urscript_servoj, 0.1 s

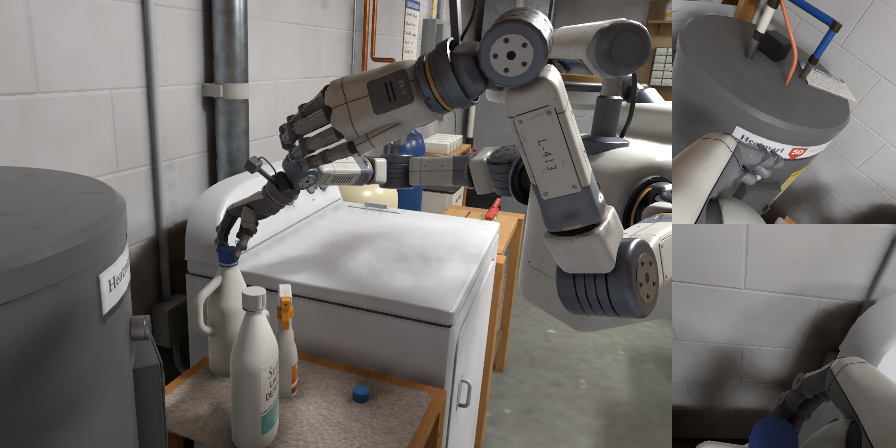R joints 67 65 -61 88 44 -72 98, 565 -403 274, 39 19 -90, 41 -91 -1, 31, tips 17 23 124, 23 69 125, 6 68 125, -10 43 56, -22 42 51. L joints 84 24 -15 74 73 -94 63, 534 88 587, -6 -89 -45, -99 0 13, 96, tips 15 12 123, 21 -106 124, 4 -106 125, -13 -107 122, -28 -104 102. Torso joints 616. Camera 776 693 664, -36 -89 -29, -93 37 3
servoj([1.1616, 1.1276, -1.0702, 1.5295, 0.7596, -1.2595, 1.7116]) # right
rq_move(173) # right
set_thumb([0.017, 0.023, 0.124]) # right
set_index([0.023, 0.069, 0.125]) # right
set_middle([0.006, 0.068, 0.125]) # right
set_ring([-0.010, 0.043, 0.056]) # right
set_little([-0.022, 0.042, 0.051]) # right
servoj([1.4610, 0.4118, -0.2561, 1.2987, 1.2793, -1.6375, 1.0972]) # left
rq_move(0) # left
set_thumb([0.015, 0.012, 0.123]) # left
set_index([0.021, -0.106, 0.124]) # left
set_middle([0.004, -0.106, 0.125]) # left
set_ring([-0.013, -0.107, 0.122]) # left
set_little([-0.028, -0.104, 0.102]) # left
set_torso([0.616])

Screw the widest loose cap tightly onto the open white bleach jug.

servoj([1.1762, 1.0154, -1.0837, 1.4816, 0.6461, -1.4655, 1.9362]) # right
rq_move(213) # right
set_thumb([0.020, 0.067, 0.104]) # right
set_index([0.020, 0.045, 0.117]) # right
set_middle([0.005, 0.048, 0.116]) # right
set_little([-0.021, 0.042, 0.051]) # right
servoj([1.4651, 0.4076, -0.2597, 1.2894, 1.2765, -1.6351, 1.0940]) # left
